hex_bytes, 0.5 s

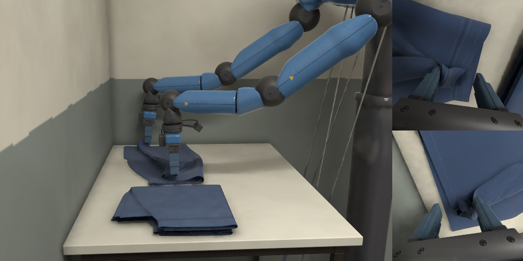R -204 414 1656, -8 100 0, 7 0 -100, 63. L -71 418 1269, 4 100 0, 7 0 -100, 63. Base. Camera 466, 0 22 97, 100 -1 0

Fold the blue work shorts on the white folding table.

7DE80264580080080055B80F7FE66F800800800535800800800
